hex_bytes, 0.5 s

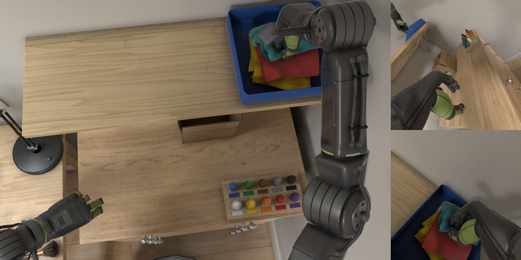R 193 617 393, 1 100 -5, -13 5 99, 9, tips 15 32 124, 24 56 126, 6 56 126, -10 41 65, -22 39 59. L -263 887 81, 1 95 30, -89 15 -43, 35, tips 15 -22 125, 24 -72 125, 6 -72 125, -10 -40 66, -21 -39 59. Base. Camera 1044, 1 95 32, 100 -1 0

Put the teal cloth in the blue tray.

7FB81F801800800800FFF80186480A8057A67EC8017A27F9800800800800800800800800800800800800A1F800800800800800800800800800800800800800800800800800800
